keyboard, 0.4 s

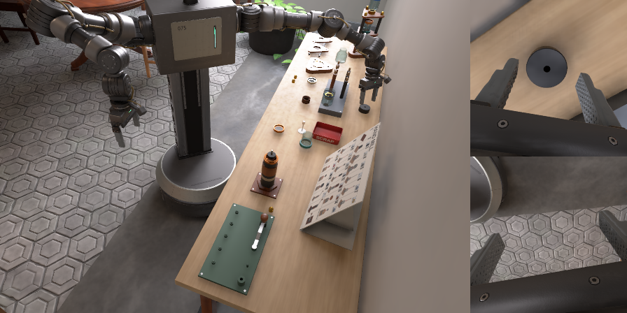R -362 802 915, 0 100 0, -24 0 -97, 110. L 720 977 1419, 8 98 -19, -91 0 -41, 68. Base. Camera 1764, 2 70 71, 100 -3 0

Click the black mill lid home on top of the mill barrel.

L> a1 f45
